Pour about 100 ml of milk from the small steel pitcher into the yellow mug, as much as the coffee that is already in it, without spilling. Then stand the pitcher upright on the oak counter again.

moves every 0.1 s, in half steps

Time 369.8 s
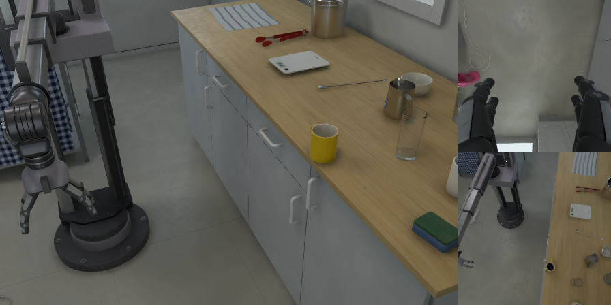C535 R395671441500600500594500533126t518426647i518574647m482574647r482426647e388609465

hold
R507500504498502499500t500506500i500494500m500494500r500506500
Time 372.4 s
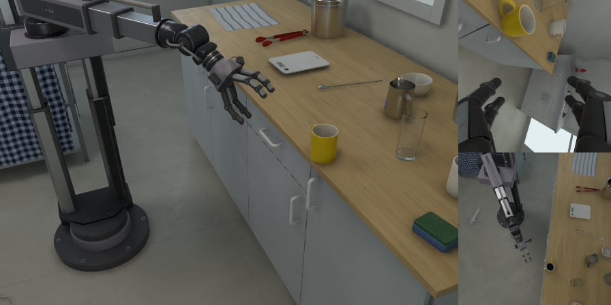C535 R515644517566557452543418462108t518438647i518562647m482562647r482438646e453609561

R598474562517508468500
R599476565521508470500
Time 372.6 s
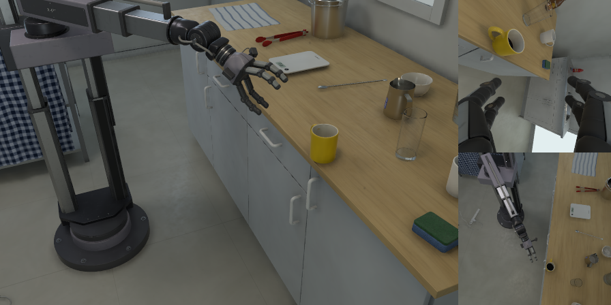C535 R526642524571553453532417454108t518438647i518562647m482562647r482438646e460609566

R598476562521508470500
R598476562522506471500
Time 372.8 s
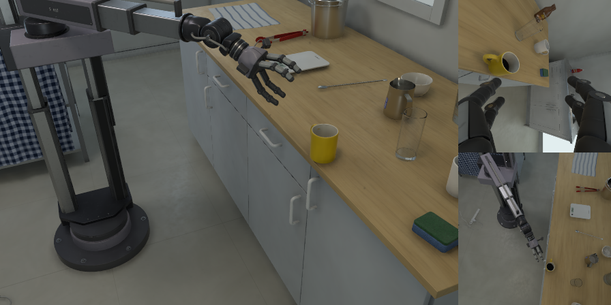C535 R537639531575548455521418447108t518438647i518562647m482562647r482438646e468609571

R598478562524504472500
R600480563526504473500
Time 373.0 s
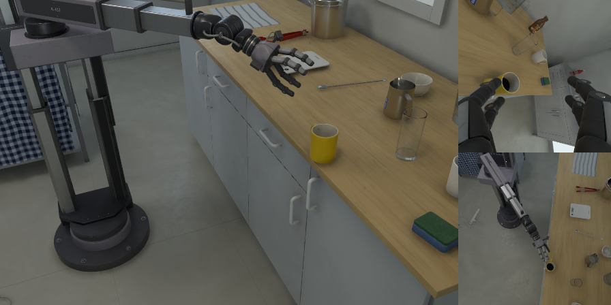C535 R549637538579544458511422439108t518438647i518562647m482562647r482438646e476609575

R602480564528506474500
R598482562527506476500
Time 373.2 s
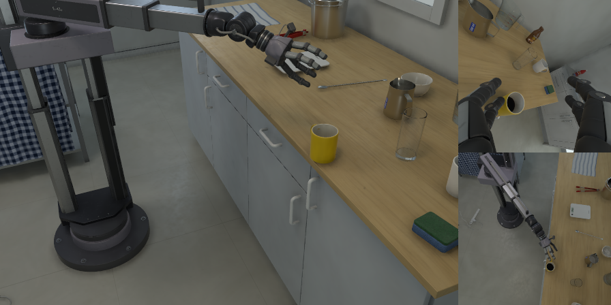C535 R560634545582541461503428431108t518438647i518562647m482562647r482438646e485609579

R598484562528504477500
R600484563530502478500
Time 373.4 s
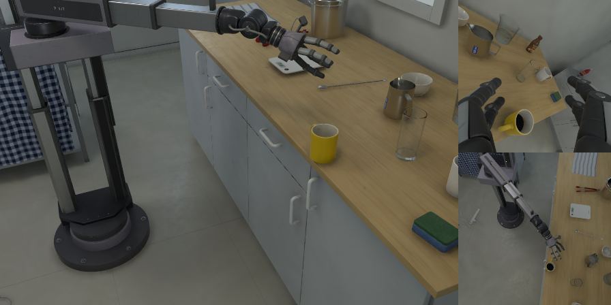C535 R571633552585538464496436423108t518438647i518562647m482562647r482438646e493609584

R602486564532502479500
R598488562531504480500
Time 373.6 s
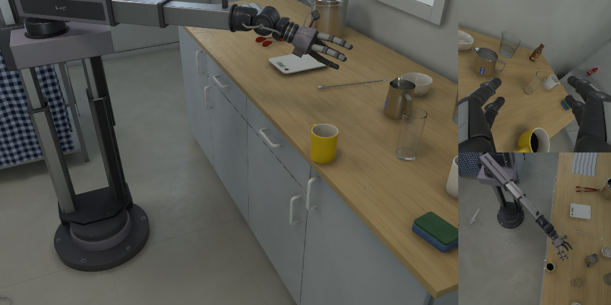C535 R582631559587536467490447416108t518438647i518562647m482562647r482438646e503609588

R598488562532504483500
R600490563532504483500
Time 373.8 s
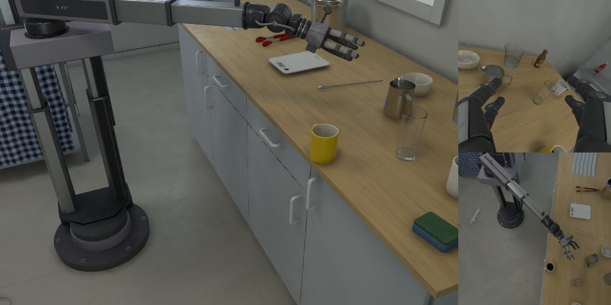C535 R593630566589534470485458410108t518438647i518562647m482562647r482438646e512609592

R600490563534504484500
R598492562534502487500
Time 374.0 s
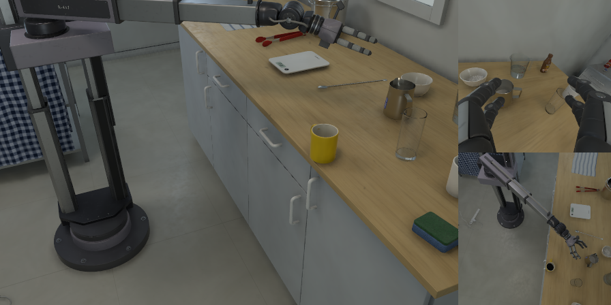C535 R602629572590533472482468407108t518438647i518562647m482562647r482438646e523609597

R595494560533502488500
R589496555531502489500
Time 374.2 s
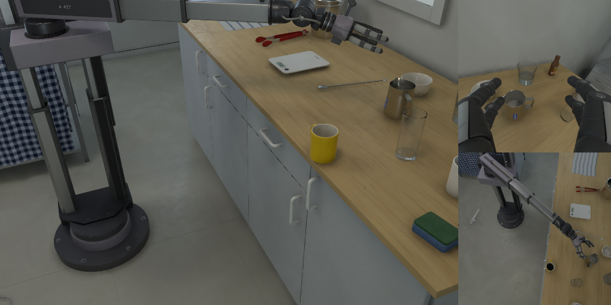C535 R615629580592532476480485403108t518438647i518562647m482562647r482438646e532609601

R577498551527502492500
R559498538522502493500
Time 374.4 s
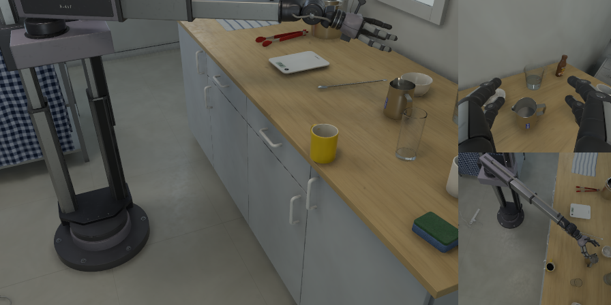C535 R623629585592531478479495402108t518438647i518562647m482562647r482438646e540609604

R540498526514502496500
R520498513508500498500
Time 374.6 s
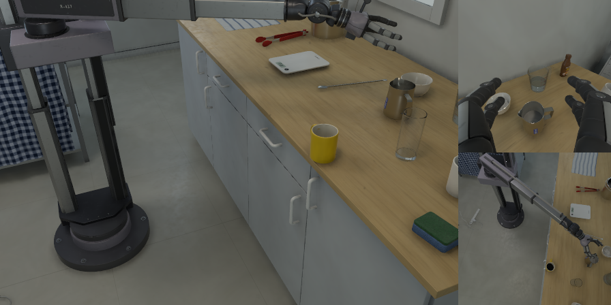C535 R627628588593531479478499402108t518438647i518562647m482562647r482438646e545609606

hold
R501500498500500500500
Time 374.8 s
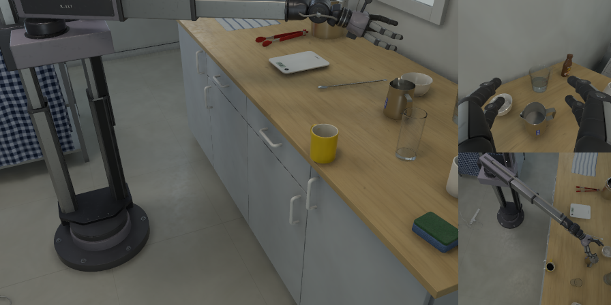C535 R627628588593531480478500402108t518438647i518562647m482562647r482438646e546609607

hold
R500500500
hold
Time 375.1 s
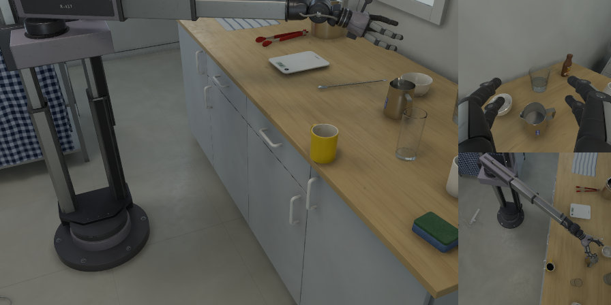C535 R627628588593531479478500402108t518438647i518562647m482562647r482438646e546609607

R500502500
R500510500e500510500
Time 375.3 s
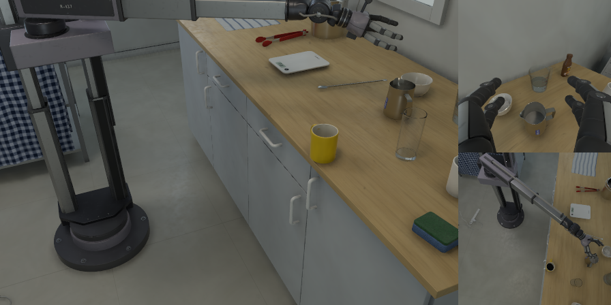C535 R627629588593531479478500402108t518438647i518562647m482562647r482438646e546609607

R500522500e500522500
R500532500e500534500
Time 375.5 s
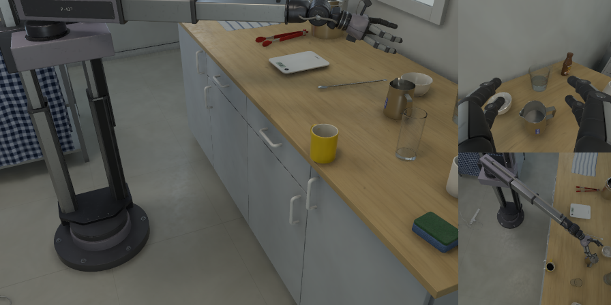C535 R627631588593531479478500402108t518438647i518562647m482562647r482438646e546612607

R500540500e500538500
R500550500e501542498
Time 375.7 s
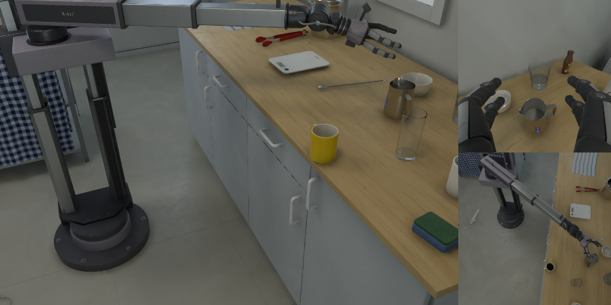C535 R627636588593531479478500402108t518438647i518562647m482562647r482438646e546616607

R500558500e503544499
R500554500e503542499
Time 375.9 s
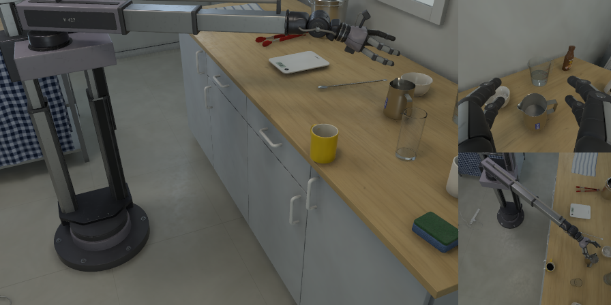C535 R627641588592532479478500402108t518438647i518562647m482562647r482438646e546621607

R500552500e501544498
R500548500e500542500
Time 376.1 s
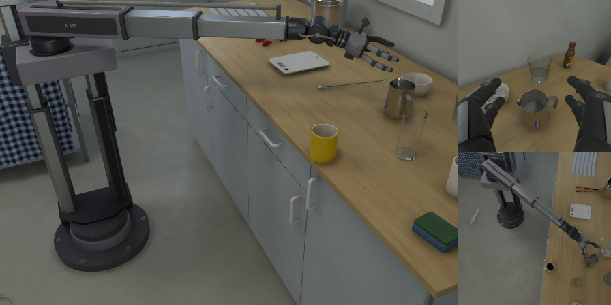C535 R627647588592533479478500402108t518438647i518562647m482562647r482438646e546626607

R500548500e500544500
R500548500e500544500
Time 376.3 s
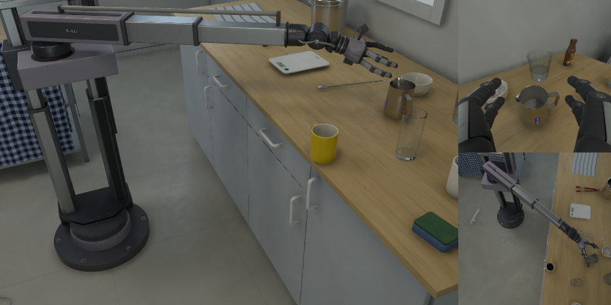C535 R627652588592532479478500402108t518438647i518562647m482562647r482438646e546631607

R500550500e500544500
R500550500e500544500
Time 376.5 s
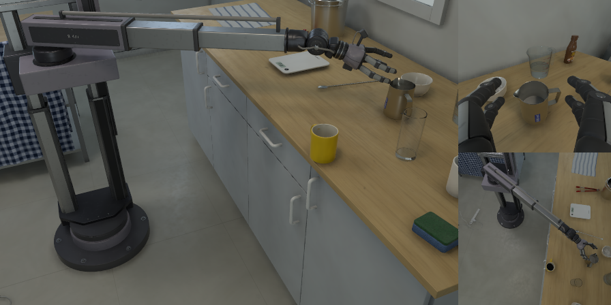C535 R627657588592533479478500402108t518438647i518562647m482562647r482438646e546636607

R500550500e500544500
R500550500e500542500
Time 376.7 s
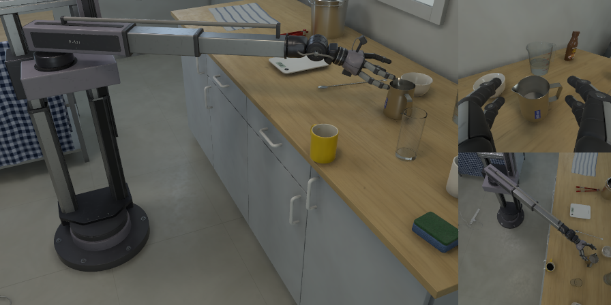C535 R627661588592533479478500402108t518438647i518562647m482562647r482438646e546641607

R500548500e500542500
R500548500e500542500
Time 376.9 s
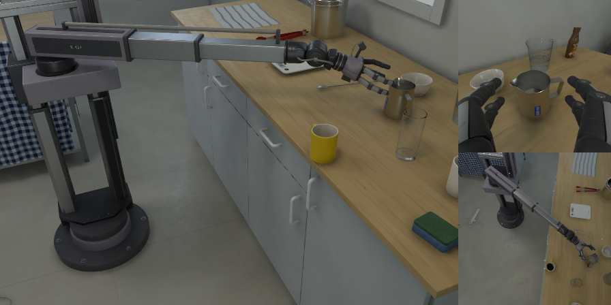C535 R627667588592533479478500402108t518438647i518562647m482562647r482438646e546646607

R500546500e500542500
R500548500e500544500
